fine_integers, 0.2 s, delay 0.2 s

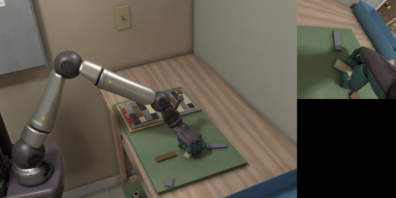R 651 -57 20, 0 0 -100, 73 -68 0, 15, tips 17 26 107, 17 68 107, 7 44 74, -10 40 66, -22 39 59. Base. Camera 344 -1052 969, 13 82 -56, 98 -20 -7
65062,-5692,2048,28777,12582,23,1539,1670,2577,10660,1708,6850,10745,652,4383,7404,-979,4021,6588,-2156,3887,5927,0,0,0

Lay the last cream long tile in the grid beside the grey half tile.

65044,-5688,1955,28781,12580,24,808,1770,3077,10660,1808,6350,10745,652,4385,7416,-985,4041,6567,-2138,3881,5932,-12,7,0
